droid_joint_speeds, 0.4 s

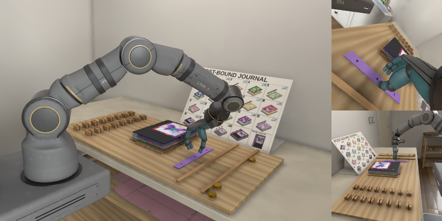R joints 35 48 2 71 29 83 -132, 470 -174 880, 1 0 -100, 1 100 0, 29, tips 13 18 104, 18 60 105, 3 60 105. Torso joints 522. Base. Camera -265 -634 1254, 75 60 -28, 64 -77 5

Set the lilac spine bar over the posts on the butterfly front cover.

[0.00, 0.00, 0.00, 0.00, 0.00, 0.00, 0.00, 0.63, 0.000, -0.002, 0.002, 0.000, 0.004, 0.002, 0.000, -0.003, 0.000, 0.000, 0.000, 0.000, 0.000]
